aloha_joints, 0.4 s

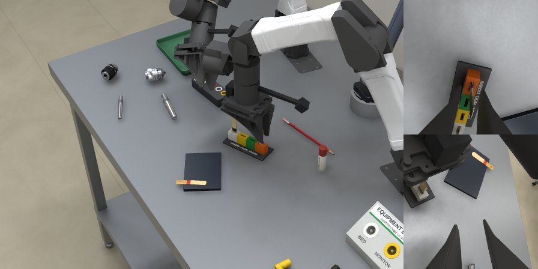R joints 16 -2 122 22 64 95, 395 -82 135, 40 58 -71, 80 16 58, 28. L joints 45 26 86 66 88 -11, 313 56 58, 0 -4 -100, 83 56 -2, 22. Camera 771 1144 1051, -21 -74 -64, -94 33 -7
[0.778, 0.462, 1.500, 1.151, 1.543, -0.193, 0.29, 0.288, -0.031, 2.129, 0.389, 1.117, 1.653, 0.38]

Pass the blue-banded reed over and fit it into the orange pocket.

[0.769, 0.406, 1.399, 1.296, 1.544, -0.212, 0.29, 0.288, -0.032, 2.130, 0.389, 1.117, 1.653, 0.38]
